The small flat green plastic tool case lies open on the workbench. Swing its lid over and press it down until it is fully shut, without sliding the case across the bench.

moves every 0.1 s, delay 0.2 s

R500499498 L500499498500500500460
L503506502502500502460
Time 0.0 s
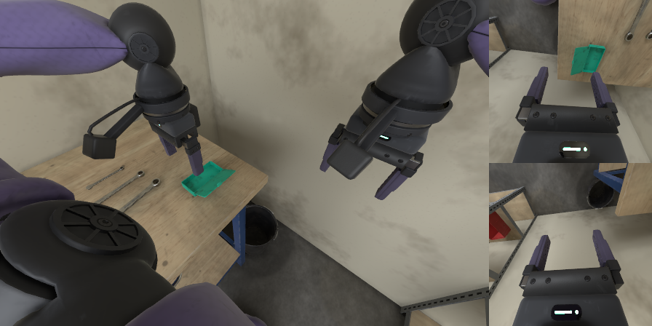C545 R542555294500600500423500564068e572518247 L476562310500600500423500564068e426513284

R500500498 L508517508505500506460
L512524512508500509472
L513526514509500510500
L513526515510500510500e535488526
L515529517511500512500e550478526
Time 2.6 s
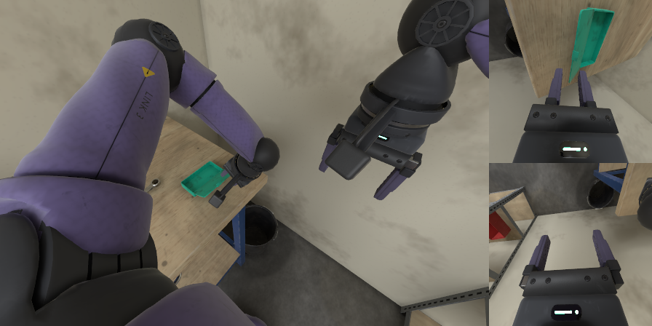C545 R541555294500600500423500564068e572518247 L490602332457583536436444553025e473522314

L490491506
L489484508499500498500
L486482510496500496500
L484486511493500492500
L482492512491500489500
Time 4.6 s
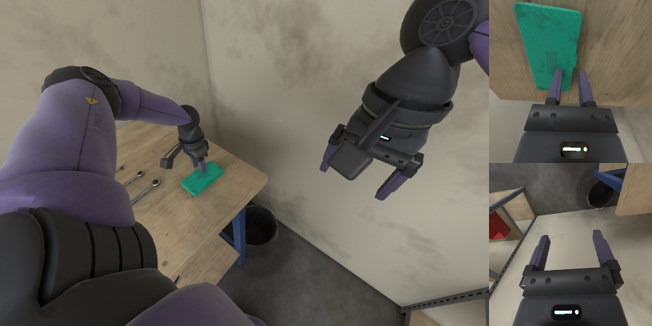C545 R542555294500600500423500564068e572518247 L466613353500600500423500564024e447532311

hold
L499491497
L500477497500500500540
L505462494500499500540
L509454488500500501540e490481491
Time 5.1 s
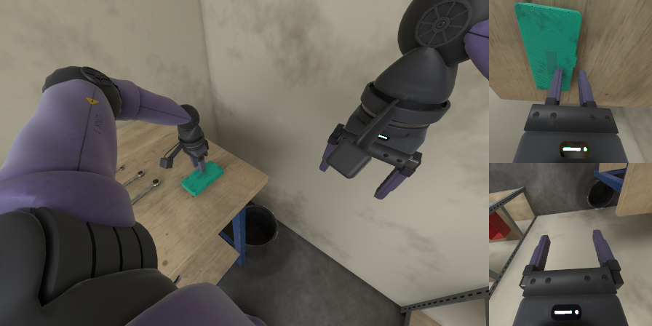C545 R542556294500600500423500564068e572518247 L466612353500600500423500564025e447532310

L511457486500500501529
L511466487
L507481492500500500500
L502493496
hold
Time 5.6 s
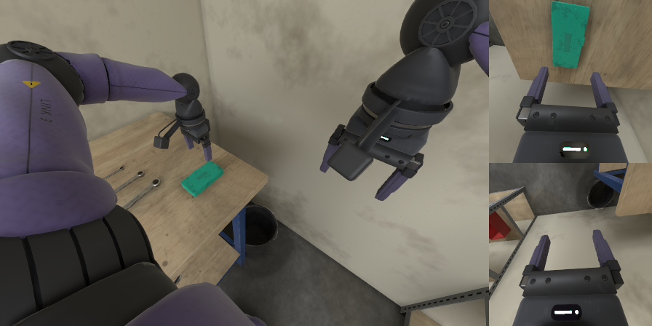C545 R542555294500600500423500564068e572518247 L471592349500600500423500564068e440524305

hold
hold
hold
L500498496
hold
hold
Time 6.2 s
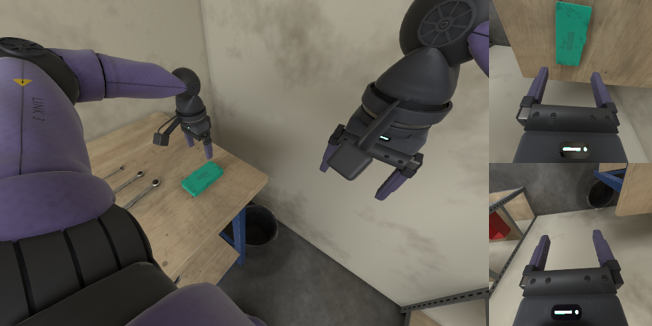C545 R542555294500600500423500564068e572518247 L472590348500600500423500564068e440524305

hold
hold
hold
hold
hold
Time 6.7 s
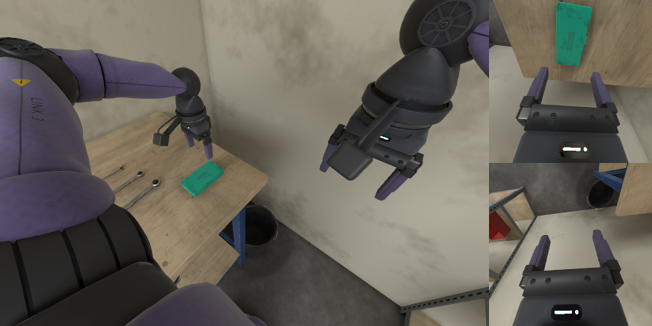C545 R542555294500600500423500564068e572518247 L472590348500600500423500564068e440524304

hold
hold
hold
hold
hold
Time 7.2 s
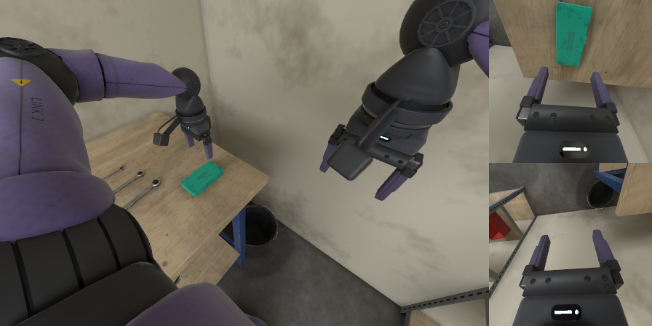C545 R542555294500600500423500564068e572518247 L472590348500600500423500564068e440524304

done
